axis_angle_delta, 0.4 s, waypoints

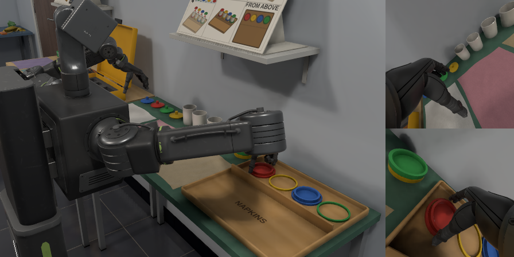R 583 -150 27, 0 0 -100, 100 0 0, 81, tips 13 -11 103, 20 87 105, 5 90 105, -8 33 56, -18 33 50. L 416 405 182, 0 0 -100, -100 0 0, 81, tips 13 10 103, 18 -89 104, 3 -90 105, -11 -90 102, -24 -88 86. Base. Camera -224 -891 645, 53 74 -41, 81 -58 0

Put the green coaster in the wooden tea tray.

right position: 0.3 1.1 3.6; rotation: 0.00 0.57 0.82 0.5; thumb: 0.0 0.0 0.0; index: 0.0 0.2 0.0; middle: 0.0 0.0 0.0; little: 0.0 0.0 0.0
left position: 0.0 0.0 0.0; rotation: 0.96 -0.30 0.02 0.1
base: 0.0 0.0 0.0
